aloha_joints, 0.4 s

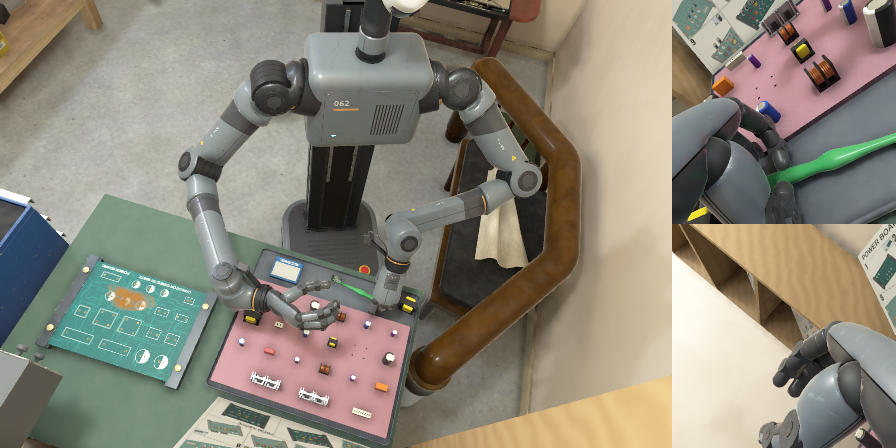R joints 8 44 -8 101 142 -51 -1, 527 -125 230, -26 96 12, 96 24 18, 36, tips 17 21 124, 26 72 125, 6 73 125, -15 73 121. L joints 37 48 -75 119 11 -64 72, 474 28 8, 0 -1 -100, -94 33 -1, 2, tips 17 -32 107, 25 -56 108, 6 -45 64, -14 -42 57. Torso joints 656. Base. Camera 863 -225 1164, -48 13 -87, 11 99 8
[0.647, 0.834, -1.315, 2.085, 0.196, -1.125, 1.251, 0.02, 0.017, -0.032, 0.107, 0.025, -0.056, 0.108, 0.006, -0.045, 0.064, -0.014, -0.042, 0.057, 0.144, 0.765, -0.145, 1.768, 2.484, -0.882, -0.010, 0.37, 0.017, 0.021, 0.124, 0.026, 0.072, 0.125, 0.006, 0.073, 0.125, -0.015, 0.073, 0.121, 0.656, 0.000, 0.000, 0.000]

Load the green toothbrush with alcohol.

[0.606, 0.895, -1.223, 2.145, 0.255, -1.048, 1.298, 0.00, 0.018, -0.037, 0.105, 0.025, -0.051, 0.106, 0.006, -0.045, 0.064, -0.013, -0.043, 0.057, 0.144, 0.766, -0.145, 1.769, 2.483, -0.881, -0.010, 0.37, 0.017, 0.020, 0.124, 0.026, 0.072, 0.125, 0.006, 0.073, 0.125, -0.015, 0.073, 0.121, 0.656, 0.000, 0.000, 0.000]
